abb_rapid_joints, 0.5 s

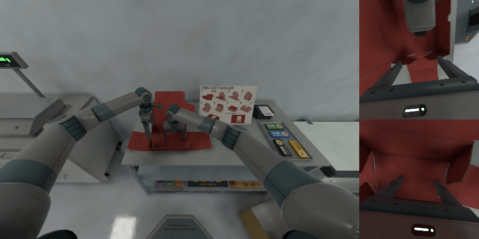R joints 59 5 -75 70 57 -90 60, 635 37 15, 0 0 -100, 1 -100 0, 109. L joints 67 31 -74 85 74 -94 -38, 646 190 105, -8 -1 -100, -100 -1 8, 123. Torso joints 790. Base. Head 0 45. Camera 134 1 718, 71 0 -71, 0 -100 0
T_ROB_R: MoveAbsJ [59.2,4.8,-74.6,69.7,57.0,-89.8,60.4], vmax, fine, tool0;
T_ROB_R: g_MoveTo 109.4;
T_ROB_L: MoveAbsJ [67.3,31.0,-74.4,84.9,74.0,-94.1,-38.1], vmax, fine, tool0;
T_ROB_L: g_MoveTo 122.7;
Set_torso [790.0];
Set_base [0.0,0.0,0.0];
Set_head [0.1,45.0];

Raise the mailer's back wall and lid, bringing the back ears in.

T_ROB_R: MoveAbsJ [58.6,4.5,-74.9,68.2,56.6,-88.7,59.7], vmax, fine, tool0;
T_ROB_R: g_MoveTo 109.8;
T_ROB_L: MoveAbsJ [64.9,33.9,-76.0,92.5,69.7,-90.3,-33.0], vmax, fine, tool0;
T_ROB_L: g_MoveTo 117.5;
Set_head [0.2,45.0];
